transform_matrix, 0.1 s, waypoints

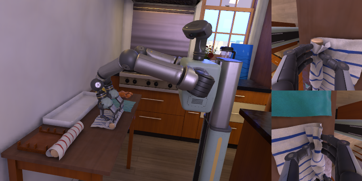R 523 -113 44, -44 0 -90, -90 1 44, 12, tips 0 -13 141, 23 17 145, 0 17 145, -23 17 145. L 521 73 43, -43 0 -90, 90 -2 -43, 15, tips 0 14 141, 23 -18 145, 0 -19 146, -23 -17 145. Base. Camera 268 1153 545, 11 -96 -27, -99 -13 8
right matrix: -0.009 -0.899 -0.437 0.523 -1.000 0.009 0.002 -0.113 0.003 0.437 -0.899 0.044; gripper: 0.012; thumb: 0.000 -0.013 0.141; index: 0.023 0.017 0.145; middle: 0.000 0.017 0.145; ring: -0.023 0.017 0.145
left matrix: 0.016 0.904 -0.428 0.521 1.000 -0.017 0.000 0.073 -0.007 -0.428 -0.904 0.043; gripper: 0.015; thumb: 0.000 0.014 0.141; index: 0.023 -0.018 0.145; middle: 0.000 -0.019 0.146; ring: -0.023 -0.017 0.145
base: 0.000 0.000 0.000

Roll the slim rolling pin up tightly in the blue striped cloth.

right matrix: -0.009 -0.890 -0.455 0.525 -1.000 0.008 0.002 -0.112 0.002 0.455 -0.890 0.048; gripper: 0.007; thumb: 0.000 -0.011 0.142; index: 0.023 0.014 0.145; middle: 0.000 0.014 0.145; ring: -0.023 0.014 0.145
left matrix: 0.014 0.894 -0.448 0.523 1.000 -0.017 -0.002 0.074 -0.009 -0.448 -0.894 0.046; gripper: 0.010; thumb: 0.000 0.012 0.142; index: 0.023 -0.017 0.145; middle: 0.000 -0.015 0.145; ring: -0.023 -0.015 0.145
base: 0.000 0.000 0.001
